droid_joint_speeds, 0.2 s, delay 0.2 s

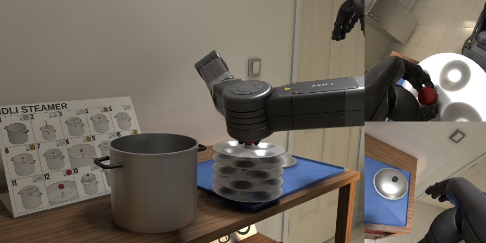R joints 116 4 -61 81 72 -115 70, 434 41 459, 0 0 -100, 100 0 0, 96, tips 15 -12 123, 21 106 124, 4 106 125, -13 107 122, -28 104 102. L joints 74 60 -58 77 115 -102 -82, 442 353 176, 0 0 -100, 24 97 0, 23, tips 16 -26 124, 25 -64 126, 5 -63 125, -10 -43 56, -22 -42 50. Torso joints 315. Base. Camera -410 842 403, 93 -32 -18, -33 -95 0

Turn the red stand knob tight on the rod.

[0.00, 0.01, 0.00, 0.01, 0.00, 0.00, 0.00, 0.00, 0.000, 0.000, 0.000, 0.000, 0.000, 0.000, 0.000, 0.000, 0.000, 0.000, 0.000, 0.000, 0.000, 0.000, 0.000, -0.27, 0.54, 0.11, 0.73, -0.20, 1.09, 1.44, 0.71, -0.002, 0.010, 0.000, -0.003, -0.013, -0.001, 0.001, -0.011, -0.001, 0.000, 0.000, 0.000, 0.000, 0.000, 0.000, 0.001, 0.000, 0.000, 0.00]
